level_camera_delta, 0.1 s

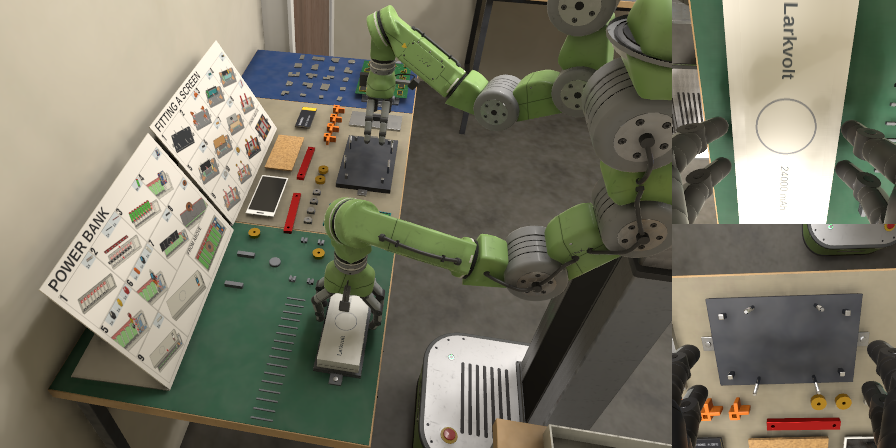R 118 761 1167, 0 100 0, -18 0 -98, 126, tips 18 -74 147, 18 74 147, -18 74 147, -18 -74 147. L 35 865 642, 0 100 0, -99 0 17, 88, tips 18 52 147, 18 -52 147, -18 -52 147, -18 52 147. Base. Camera 899, 1 69 72, 100 -1 0

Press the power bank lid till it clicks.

R500500500 L499483500499500500501t500500500i500500500m500500500r500500500 B500500500
